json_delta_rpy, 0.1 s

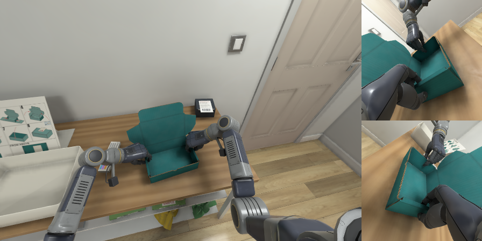R 530 -104 45, 16 9 -98, 7 99 10, 0, tips 10 39 123, 17 56 123, 7 45 62, -10 43 56, -22 41 51. L 492 115 50, 21 -21 -95, -37 88 -28, 0, tips 15 -38 123, 18 -58 124, 7 -45 63, -10 -43 56, -22 -42 51. Base. Camera 113 -7 658, 72 -7 -69, -10 -99 0

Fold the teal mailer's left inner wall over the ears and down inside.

{"left": {"position": {"x": -2.9, "y": -1.5, "z": -0.8}, "rotation": {"roll": 2.4, "pitch": 0.2, "yaw": 0.8}, "thumb": {"thumb_x": 0.6, "thumb_y": -3.6, "thumb_z": 0.5}, "index": {"index_x": -2.2, "index_y": -1.9, "index_z": 1.0}, "middle": {"middle_x": -1.0, "middle_y": 2.1, "middle_z": 11.0}, "ring": {"ring_x": 0.2, "ring_y": 2.2, "ring_z": 10.1}, "little": {"little_x": 0.6, "little_y": 2.7, "little_z": 7.5}}}
